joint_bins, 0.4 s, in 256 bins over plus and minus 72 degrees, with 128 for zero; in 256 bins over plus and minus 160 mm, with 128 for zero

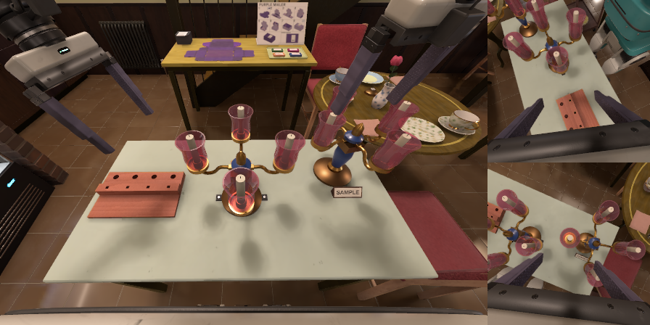R joints 120 50 -93 96 -73 100 33, 473 -252 356, 14 4 -99, 27 -96 0, 128. L joints 103 56 -85 87 -62 98 -68, 464 260 299, -10 -37 -92, -97 25 0, 128. Torso joints 347. Base. Head 0 50. Camera 147 0 551, 64 0 -77, 0 -100 0

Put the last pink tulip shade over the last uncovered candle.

done
